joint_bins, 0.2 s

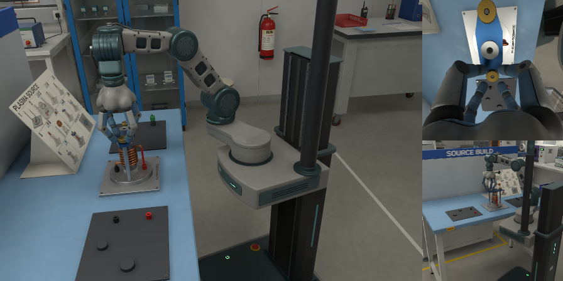R joints 75 -82 26 64 -65 90 -42, 484 -44 1073, 0 0 -100, -41 91 0, 38, tips 0 -28 158, 28 0 157, 0 28 158, -28 0 158. Torso joints 567. Base. Camera 601 934 1552, -34 -81 -47, -92 40 -3

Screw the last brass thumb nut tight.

139 118 138 117 117 128 70 55 128 130 128 126 128 128 128 126 128 130 128 128 130 128 128 128
